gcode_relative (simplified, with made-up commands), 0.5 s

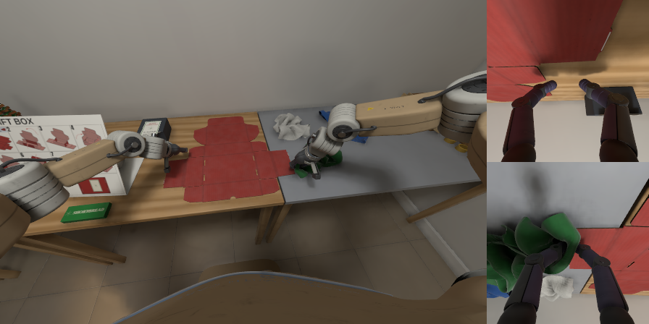R 484 -287 830, 34 0 -94, 0 100 0, 0, tips 0 -7 148, 0 9 148. L 632 229 830, 64 1 -77, -1 100 0, 36, tips 0 26 146, 0 -26 146. Base. Head -7 51. Camera 98 -10 1372, 63 -8 -78, -12 -99 0

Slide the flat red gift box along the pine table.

T1 G91 G1 X1.4 Y-21.2 Z17.5
T2 G91 G1 X0.0 Y0.0 Z0.0 A0.0 B0.0 C0.0 S36.0
